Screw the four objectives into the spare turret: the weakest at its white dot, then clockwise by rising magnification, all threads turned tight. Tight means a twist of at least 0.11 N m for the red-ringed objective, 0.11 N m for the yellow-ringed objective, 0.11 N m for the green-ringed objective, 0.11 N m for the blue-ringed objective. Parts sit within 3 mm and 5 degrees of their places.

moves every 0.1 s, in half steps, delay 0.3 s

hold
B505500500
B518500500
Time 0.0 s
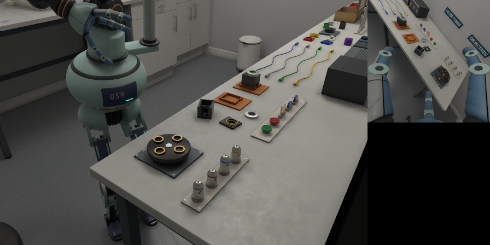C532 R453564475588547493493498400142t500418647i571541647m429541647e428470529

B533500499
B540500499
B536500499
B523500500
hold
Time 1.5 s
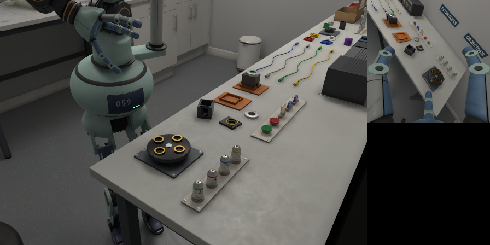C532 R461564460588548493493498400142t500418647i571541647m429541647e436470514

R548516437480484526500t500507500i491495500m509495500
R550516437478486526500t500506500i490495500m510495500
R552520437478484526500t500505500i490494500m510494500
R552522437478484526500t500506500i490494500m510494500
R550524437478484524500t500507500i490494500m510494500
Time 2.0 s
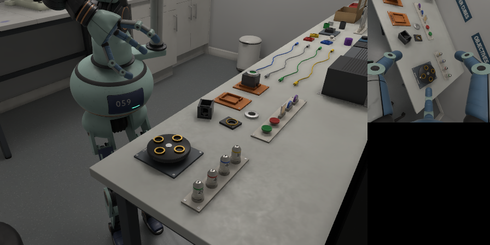C532 R472569445577564496509483402114t500434647i556532647m444532647e438470512

R550524437478484524500t500508500i490494500m510494500
R552528437478484526500t500509500i490494500m510494500
R553528439478486526500t500509500i490494500m510494500
R549530439478486526500t500509500i489494500m511494500
R547530441478484526500t500510500i490494500m510494500
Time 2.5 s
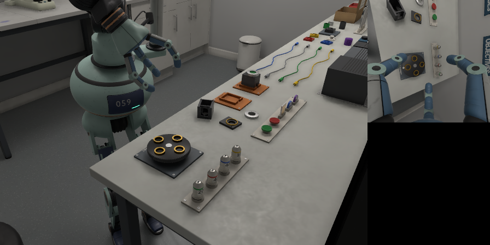C532 R486575428561579493530469410085t500444647i541524647m459524647e442473503

R549532441478484526500t500512500i495497500m505497500
R547532443478484524500t500512500i496498500m504498500
R546532446478484526500i499499500m501499500
R546532446478484526500t500505498i490495497m510494497
R544534448478484526500t500505500i499500500m501500500
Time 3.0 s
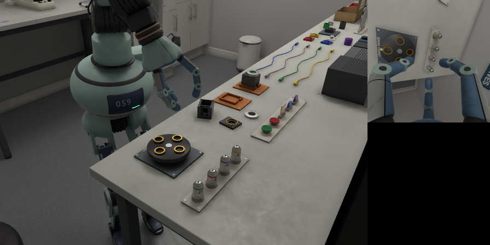C532 R498584412541590484551462423055t500459647i529516647m471517647e449478492

R541534453478484524500t500506499i493496498m507496498
R534528460481486521500t500502501i504502501m496502501
R526520471485490517500
R513512484491494510500
hold
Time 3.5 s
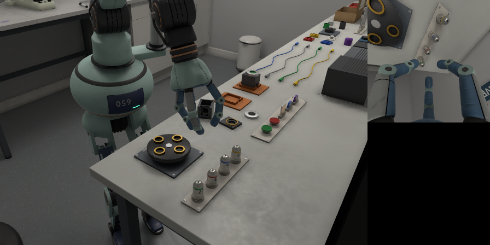C532 R509593397523593471571464440040t500469646i523514646m477513646e460487482

R500500500
hold
R500502500
R503514493507500505500
R508528488516500510500
R512536484525500514500
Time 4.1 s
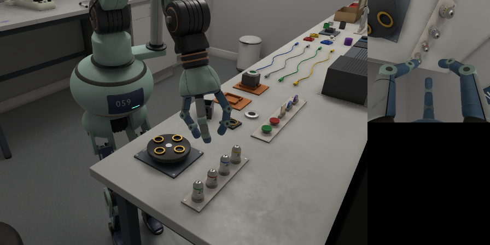C532 R512595394519593468576465444046t500469647i527516646m473515646e464490479

R512536484529500517500
R510540486532500519500
R510548488529500517500
R509562490520500511500
R507572491511500506500
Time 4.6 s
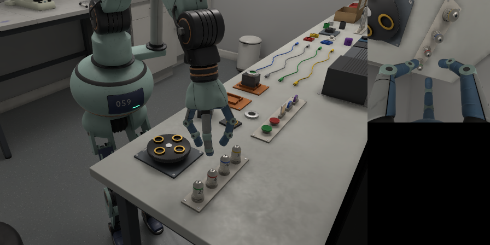C532 R514602392509598483578482440046t500469647i527516646m473515646e470501470

R503566495
R502548498
R500524500
hold
hold
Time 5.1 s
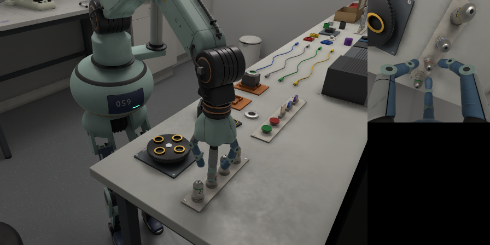C532 R515619390500600501579501439046t500469647i527516646m473515646e476520459

hold
Rt500512500i490494500m510495500
hold
Rt500513500i490494500m511494500
Rt500503499i496498499m504498499
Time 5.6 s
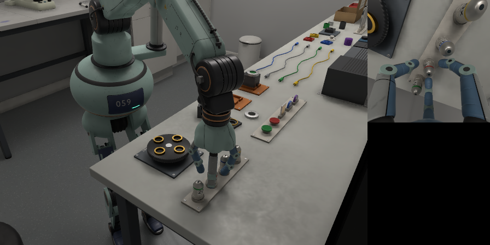C532 R515622390500600500579500439046t500469647i527516646m473515646e476521458

Rt500509496i489493495m511493495
Rt500514493i482490490m517490490
R500496500t500515493i481489489m518489489
R500488500t500515493i481489489m518490489
R498480502500492500500t500514493i482489489m518490490
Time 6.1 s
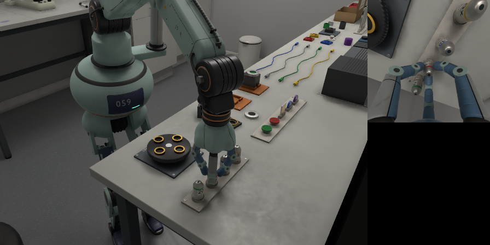C532 R515622390500600500579500439020t500482646i516509646m484509646e476521458

R493478507500478500500
R484476515500466500500i483490490m517491491
R478476524500462500500
R469476532500462500500
R462478539500462502500t500513494
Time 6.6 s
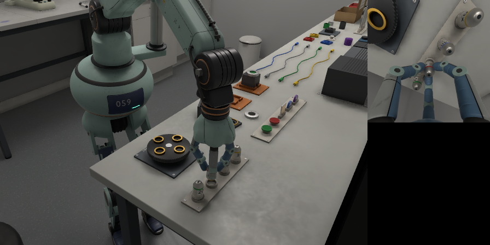C532 R514618391500600500585500448019t500483646i515509646m485508645e476519459

R457478546500462502500
R454480550502462500500
R450482553502462500500
R446484554500462502500i484490491m516492491
R448486553500462502500t500512494
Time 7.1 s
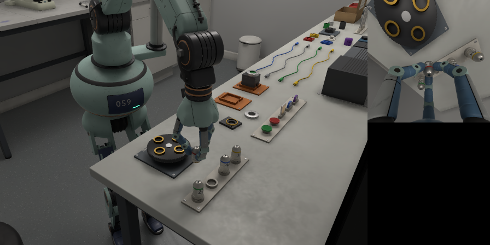C532 R505612401500600500598500481019t500483646i515509646m485509645e470505466

R448490553502462500500
R451492549502464500500
R455496546500462502500
R462498541500462502500
R467502536500462502500
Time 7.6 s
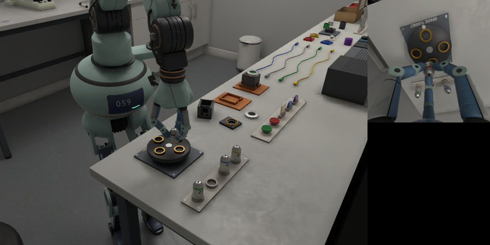C532 R491608416501600500599499517019t500483646i516509646m485509645e462492476

R474506527500464502500
R481512519502462502500
R489510510502470500500
R496506503500486500500
hold
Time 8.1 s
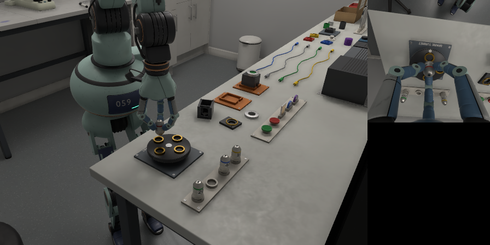C532 R482609425500600500587500550019t500483646i516509646m485509645e457485483

hold
hold
R500502500
R500506500
R500510500
R500510500
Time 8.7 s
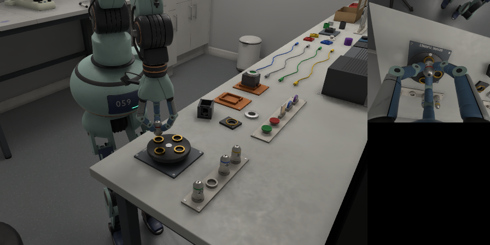C532 R481610426500600500581500558019t500483646i516509646m485509645e457485483

R500510500
R500512500
R500512500
R502510500
R500506500
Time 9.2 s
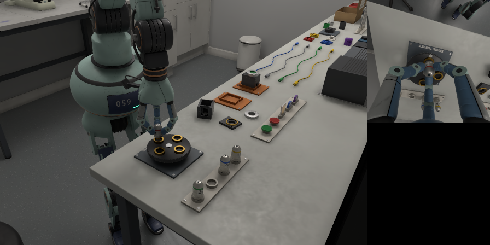C532 R481613426500600500581500558019t500483646i516509646m485509645e458486481

R500502500
hold
hold
R500502500500516500500
R500502500500536500500
R500502500500556500500
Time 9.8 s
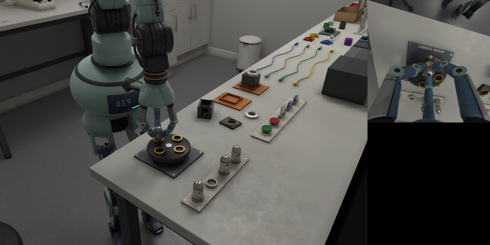C532 R481614426500600500581500558019t500483646i516509646m485509645e458487480

R500502500500574498500
R500502500500588498500
R500502500500600500500
R500502502500604500500t500513494i483491490
R500502502500606500500
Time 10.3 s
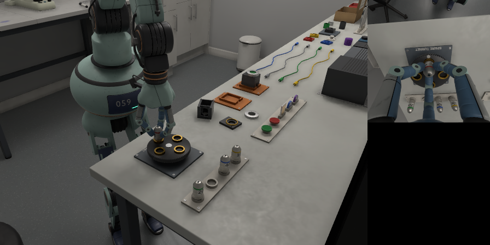C532 R481614426500600500597500524019t500483646i516509646m485509645e458487480

R500502500500608500500
R500502500500606498500
R500502500500604498500
R500502500500606500500
R502502500500606500500
